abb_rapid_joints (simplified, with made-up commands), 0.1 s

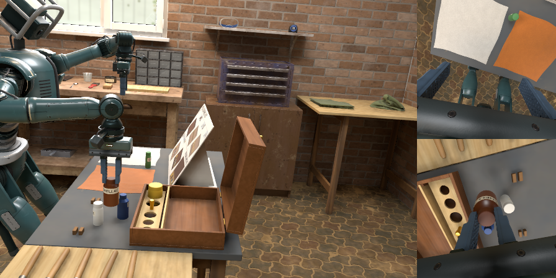R joints 75 81 -72 88 -93 94 -77, 417 -518 970, 0 0 -100, -99 11 0, 25. L joints 111 31 -87 102 111 -100 74, 406 92 1121, 0 0 -100, 0 -100 0, 110. Torso joints 395. Base. Camera 521 -1559 1404, 15 95 -28, 99 -14 7
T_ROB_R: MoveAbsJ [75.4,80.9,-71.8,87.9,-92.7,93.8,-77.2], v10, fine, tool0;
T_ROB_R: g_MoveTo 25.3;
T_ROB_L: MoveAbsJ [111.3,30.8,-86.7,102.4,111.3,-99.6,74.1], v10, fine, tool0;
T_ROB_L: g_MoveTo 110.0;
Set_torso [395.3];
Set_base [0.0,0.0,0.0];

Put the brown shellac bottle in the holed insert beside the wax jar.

T_ROB_R: MoveAbsJ [81.1,73.5,-76.6,85.3,-93.2,94.8,-72.5], v400, fine, tool0;
T_ROB_R: g_MoveTo 19.3;
T_ROB_L: MoveAbsJ [111.5,30.8,-86.6,102.3,111.4,-99.7,74.1], v20, fine, tool0;
Set_torso [394.0];
